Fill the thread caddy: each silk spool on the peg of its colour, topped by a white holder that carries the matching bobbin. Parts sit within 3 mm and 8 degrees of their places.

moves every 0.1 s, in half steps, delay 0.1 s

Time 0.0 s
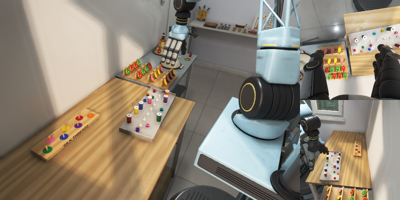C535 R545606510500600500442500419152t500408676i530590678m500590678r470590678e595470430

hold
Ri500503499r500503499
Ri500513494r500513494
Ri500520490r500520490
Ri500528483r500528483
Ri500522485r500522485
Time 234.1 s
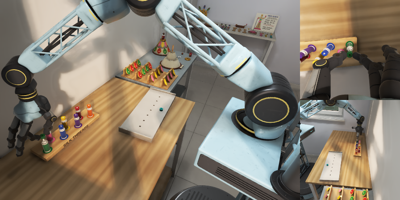C535 R399647388499600499442499419016t500479676i530600674m500518678r470600673e497518408

R501504496t500505498m500493497
R501508498
R502510499
R500510500
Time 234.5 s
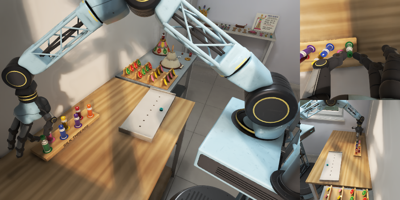C535 R400649388499600499442499419015t500479675i530600674m500518678r470600673e496518408

R500510500
R500512500
R500512500
R500508500
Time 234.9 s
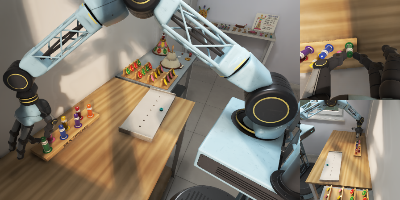C535 R399651388499600499442499419015t500479675i530600674m500518678r470600673e496520408

R502504501
hold
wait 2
Rt500503499m500495499
Rt500501500m500499500
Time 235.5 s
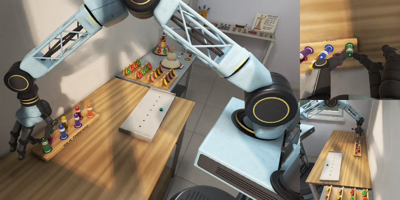C535 R400651388499600499442499419015t500479675i530600674m500518678r470600673e496520408

Rt500499500m500501500
hold
Rt500499500m500501500
Rt500498500
Rt500496500m500504500
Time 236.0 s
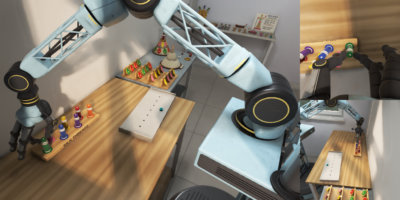C535 R400652388499600499442499419019t500478676i530600674m500520678r470600673e496520408

Rt500491500i500510494m500509500r500510494
Rt500489500i500517489m500511500r500515491
Rt500490500i500519488m500510500r500516490
Ri500515490r500513491
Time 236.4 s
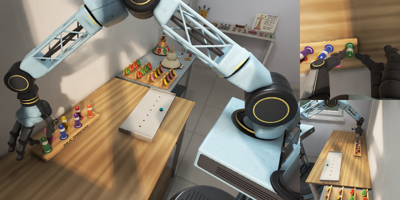C535 R400652388499600499442499419036t500469676i530611667m500529678r470611667e496520408

R500500500i500509493r500510492
Rr500507494
Ri500503497
R500496500
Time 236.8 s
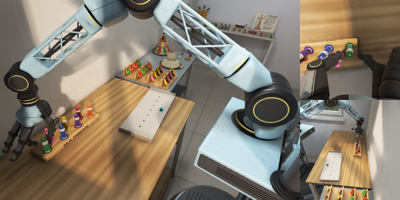C535 R400652388499600499442499419045t500465676i530621660m500533678r470623658e495520408

R500484500i500504496r500501499
R504466499i500504496
R514440498
R530422496
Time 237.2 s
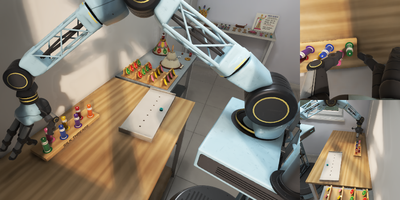C535 R400647388499600499442499419045t500465676i530622660m500533678r470624657e498515408

R554422494
R577438492
R594462489
R603484489
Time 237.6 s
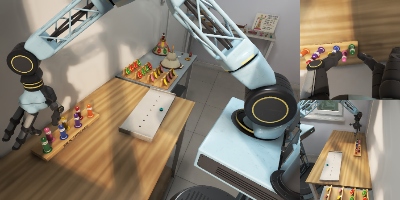C535 R413632386498600499442498419045t500465676i530622660m500533678r470624657e511499407

R595502491
R578512491
R554516494
R532512496
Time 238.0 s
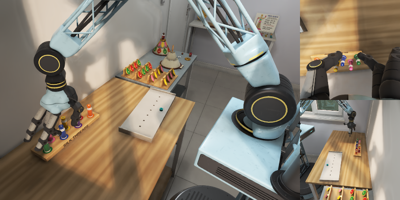C535 R431633384498600499442498419045t500465676i530622660m500533678r470624657e520490407

R514506498
hold
hold
hold
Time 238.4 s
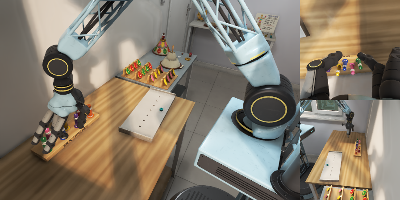C535 R434634384499600499442498419045t500465676i530622660m500533678r470624657e520490407

R500500500
hold
hold
hold
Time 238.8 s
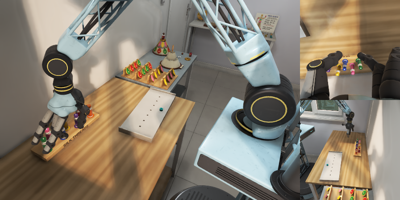C535 R434634384499600499442498419045t500465676i530622660m500533678r470624657e520490407

hold
hold
hold
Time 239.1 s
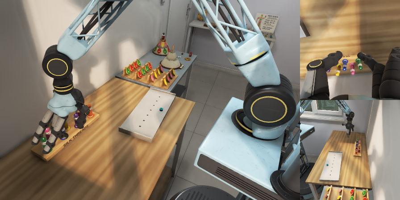C535 R434634384499600499442498419045t500465676i530622660m500533678r470624657e520490407

hold
hold
hold
hold
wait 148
done
